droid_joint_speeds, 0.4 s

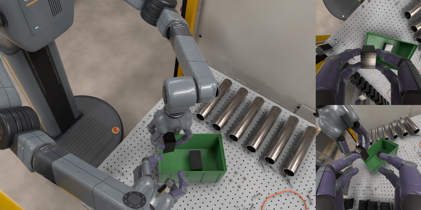R joints 67 23 -31 46 98 -107 30, 763 -165 283, -21 81 -54, 95 3 -32, 58, tips 22 -38 176, 22 39 176, -22 39 176, -22 -38 176. L joints 76 8 -63 56 -114 103 92, 694 -47 231, -4 0 -100, 64 77 -2, 33, tips 22 26 176, 22 -26 176, -22 -26 176, -22 26 175. Torso joints 740. Camera 924 -459 1129, -31 46 -83, 80 60 3

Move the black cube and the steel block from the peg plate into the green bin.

[-0.01, 0.00, 0.00, 0.01, 0.00, 0.00, 0.00, 0.62, 0.000, 0.000, 0.000, 0.000, 0.000, 0.000, 0.000, 0.000, 0.000, 0.000, 0.000, 0.000, 0.06, -0.01, -0.06, -0.28, -0.01, -0.16, -0.64, 0.88, 0.000, 0.000, 0.000, 0.000, 0.000, 0.000, 0.000, 0.000, 0.000, 0.000, 0.000, 0.000, 0.002]
